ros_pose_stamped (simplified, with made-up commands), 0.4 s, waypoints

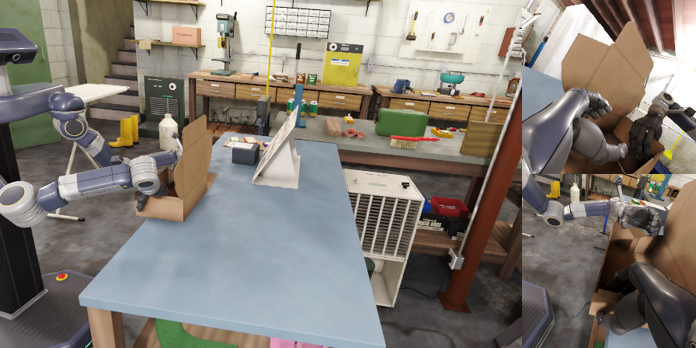R 529 14 34, -39 5 -92, 3 100 4, 27, tips 16 25 124, 21 64 124, 4 68 125, -13 72 121, -27 71 109. L 547 223 93, 1 -99 -13, -92 5 -39, 59, tips 20 -12 125, 21 -86 125, 4 -86 125, -12 -88 121, -22 -92 108. Base. Camera 1120 -826 575, -23 90 -38, 96 28 7
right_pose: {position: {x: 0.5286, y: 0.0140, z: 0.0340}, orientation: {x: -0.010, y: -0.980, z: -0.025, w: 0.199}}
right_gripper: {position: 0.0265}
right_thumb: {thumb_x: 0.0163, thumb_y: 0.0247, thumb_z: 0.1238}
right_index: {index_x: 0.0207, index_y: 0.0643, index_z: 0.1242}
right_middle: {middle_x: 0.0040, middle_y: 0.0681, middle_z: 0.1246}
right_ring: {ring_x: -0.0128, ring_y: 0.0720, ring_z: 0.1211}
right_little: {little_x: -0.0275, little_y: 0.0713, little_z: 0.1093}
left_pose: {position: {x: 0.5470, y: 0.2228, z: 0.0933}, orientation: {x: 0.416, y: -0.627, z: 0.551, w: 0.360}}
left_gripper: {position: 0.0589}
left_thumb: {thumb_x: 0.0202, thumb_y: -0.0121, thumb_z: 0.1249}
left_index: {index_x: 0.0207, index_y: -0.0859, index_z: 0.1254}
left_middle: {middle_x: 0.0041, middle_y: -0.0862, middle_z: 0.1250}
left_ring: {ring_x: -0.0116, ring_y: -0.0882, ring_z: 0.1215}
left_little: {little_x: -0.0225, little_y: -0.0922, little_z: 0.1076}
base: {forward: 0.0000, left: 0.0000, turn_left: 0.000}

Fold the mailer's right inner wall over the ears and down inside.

right_pose: {position: {x: 0.5302, y: 0.0119, z: 0.0330}, orientation: {x: -0.011, y: -0.980, z: -0.027, w: 0.199}}
right_gripper: {position: 0.0004}
right_thumb: {thumb_x: 0.0188, thumb_y: 0.0589, thumb_z: 0.1109}
right_index: {index_x: 0.0200, index_y: 0.0479, index_z: 0.1190}
right_middle: {middle_x: 0.0039, middle_y: 0.0551, middle_z: 0.1215}
right_ring: {ring_x: -0.0121, ring_y: 0.0663, ring_z: 0.1200}
right_little: {little_x: -0.0275, little_y: 0.0684, little_z: 0.1093}
left_pose: {position: {x: 0.5478, y: 0.2208, z: 0.0853}, orientation: {x: 0.420, y: -0.624, z: 0.547, w: 0.368}}
left_gripper: {position: 0.0629}
left_thumb: {thumb_x: 0.0153, thumb_y: -0.0086, thumb_z: 0.1243}
left_index: {index_x: 0.0206, index_y: -0.0853, index_z: 0.1254}
left_middle: {middle_x: 0.0041, middle_y: -0.0856, middle_z: 0.1250}
left_ring: {ring_x: -0.0120, ring_y: -0.0865, ring_z: 0.1217}
left_little: {little_x: -0.0273, little_y: -0.0891, little_z: 0.1091}
base: {forward: 0.0001, left: 0.0000, turn_left: 0.000}
